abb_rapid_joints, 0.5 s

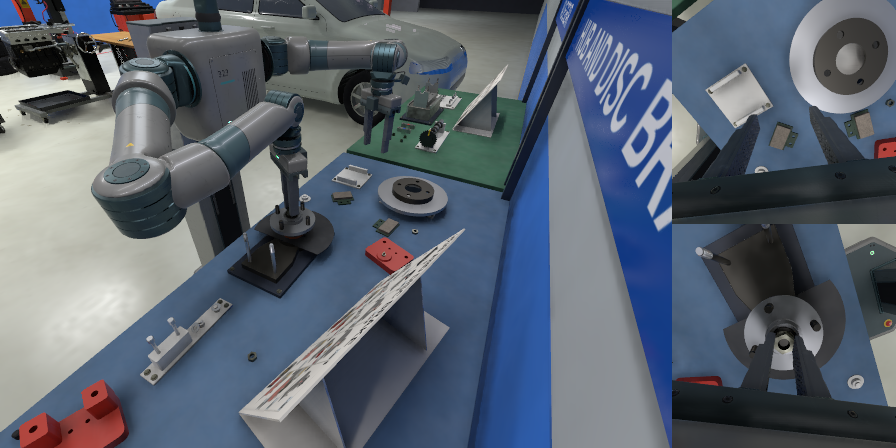R joints 80 44 -79 137 -92 98 -145, 421 -179 129, 0 0 -100, -84 54 0, 25. L joints 89 45 -81 123 -86 98 -34, 500 200 180, 0 0 -100, 92 -38 0, 71. Torso joints 680. Base. Camera 838 -722 607, -36 70 -62, 88 48 2
T_ROB_R: MoveAbsJ [80.3,44.0,-79.5,136.7,-92.0,97.6,-145.3], vmax, fine, tool0;
T_ROB_R: g_MoveTo 25.2;
T_ROB_L: MoveAbsJ [89.0,45.0,-80.9,123.0,-86.2,97.5,-34.3], vmax, fine, tool0;
T_ROB_L: g_MoveTo 71.0;
Set_torso [680.3];
Set_base [0.0,0.0,0.0];

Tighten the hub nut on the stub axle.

T_ROB_R: MoveAbsJ [79.7,44.1,-78.8,136.7,-92.3,97.8,-79.5], vmax, fine, tool0;
T_ROB_R: g_MoveTo 0.2;
T_ROB_L: MoveAbsJ [89.1,45.0,-80.9,123.0,-86.2,97.6,-34.3], vmax, fine, tool0;
Set_base [0.1,0.0,0.0];
